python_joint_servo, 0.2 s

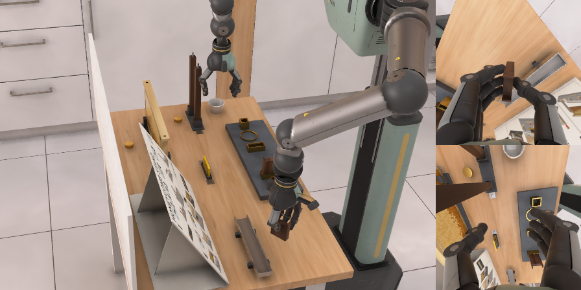R joints 99 32 -120 114 -64 -3 -8, 451 -151 184, 0 0 -100, -100 6 0, 75, tips 0 -47 145, 23 46 147, 0 46 147, -23 46 147. L joints 88 67 -122 100 -56 -4 -22, 431 418 94, -2 -3 -100, 80 60 -4, 10, tips 0 15 144, 23 -13 146, 0 -13 146, -23 -13 146. Torso joints 852. Base. Camera 961 1574 1266, -23 -78 -59, -96 26 3
right.servo_j([1.725, 0.559, -2.087, 1.987, -1.117, -0.057, -0.132])
right.gripper.move(0.075)
right.move_thumb(0.000, -0.047, 0.145)
right.move_index(0.023, 0.046, 0.147)
right.move_middle(0.000, 0.046, 0.147)
right.move_ring(-0.023, 0.046, 0.147)
left.servo_j([1.528, 1.164, -2.125, 1.748, -0.986, -0.077, -0.378])
left.gripper.move(0.010)
left.move_thumb(0.000, 0.015, 0.144)
left.move_index(0.023, -0.013, 0.146)
left.move_middle(0.000, -0.013, 0.146)
left.move_ring(-0.023, -0.013, 0.146)
torso.move(0.852)
base.move(0.000, 0.000, 0.000)

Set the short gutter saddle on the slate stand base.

right.servo_j([1.725, 0.559, -2.087, 1.985, -1.117, -0.055, -0.133])
right.move_middle(0.000, 0.045, 0.147)
left.servo_j([1.608, 1.163, -2.102, 1.890, -1.091, -0.104, -0.473])
left.gripper.move(0.000)
left.move_thumb(0.000, -0.009, 0.132)
left.move_index(0.023, 0.001, 0.140)
left.move_middle(0.000, 0.001, 0.140)
left.move_ring(-0.023, 0.001, 0.140)
